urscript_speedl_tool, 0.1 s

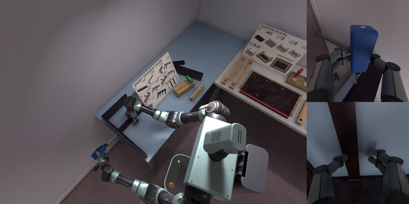R -224 1222 518, -11 99 -13, 76 0 -64, 50, tips 0 -33 145, 12 34 147, -12 33 147. L -449 1245 276, -48 54 69, -42 -84 35, 35, tips 0 30 146, 12 -23 144, -12 -22 144. Base. Camera 1253, -4 87 48, 100 4 0

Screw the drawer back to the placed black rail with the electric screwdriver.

speedl(in_tool([0.000, 0.000, 0.000, 0.00, 0.00, 0.00]), a=5) # right
rq_move(148) # right
set_thumb([0.000, 0.000, 0.000]) # right
set_index([0.000, 0.000, 0.000]) # right
set_middle([0.000, 0.000, 0.000]) # right
speedl(in_tool([-0.004, 0.001, 0.001, 0.00, 0.00, 0.00]), a=5) # left
rq_move(214) # left
set_thumb([0.000, 0.000, 0.000]) # left
set_index([0.000, 0.000, 0.000]) # left
set_middle([0.000, 0.000, 0.000]) # left
set_base([0.000, 0.000, 0.00])
